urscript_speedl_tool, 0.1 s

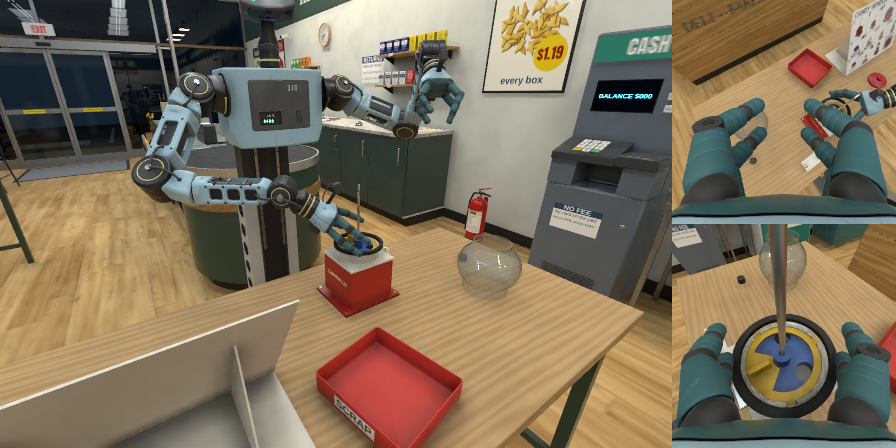R 54 343 752, 84 54 3, 3 0 -100, 112, tips 19 -68 130, 19 68 130, -19 69 130, -19 -69 130. L 262 57 858, -4 68 -73, -100 0 5, 40, tips 19 28 131, 19 -28 131, -19 -28 131, -19 28 131. Base. Camera 519, 0 38 92, 100 1 0

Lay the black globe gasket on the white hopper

speedl(in_tool([-0.019, 0.000, 0.011, 0.00, 0.00, 0.00]), a=5) # right
rq_move(0) # right
set_thumb([0.000, 0.000, 0.000]) # right
set_index([0.000, 0.000, 0.000]) # right
set_middle([0.000, 0.000, 0.000]) # right
set_ring([0.000, 0.000, 0.000]) # right
speedl(in_tool([0.000, 0.000, 0.000, 0.00, 0.00, 0.00]), a=5) # left
rq_move(165) # left
set_thumb([0.000, 0.000, 0.000]) # left
set_index([0.000, 0.000, 0.000]) # left
set_middle([0.000, 0.000, 0.000]) # left
set_ring([0.000, 0.000, 0.000]) # left
set_base([0.000, 0.000, 0.00])
